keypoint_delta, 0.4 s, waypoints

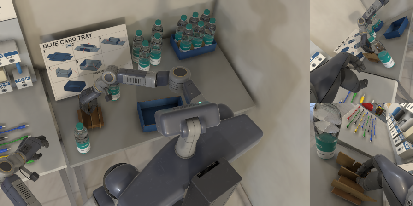R -203 1553 954, 3 99 -12, -97 0 -23, 0, tips 16 40 124, 26 52 125, 7 53 124, -10 41 58, -22 40 53. L -362 1443 689, 15 93 34, -37 38 -85, 26, tips 15 -26 124, 23 -67 125, 6 -67 125, -10 -40 66, -22 -39 59. Base. Camera 1635, 6 84 54, 100 -7 0

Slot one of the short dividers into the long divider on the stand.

R499450500501499501501499501t502525488i495487494m498490494r500500499l500501498 L500500500502498504499502496i500500500m500500500r500500500l500500500 B500500500
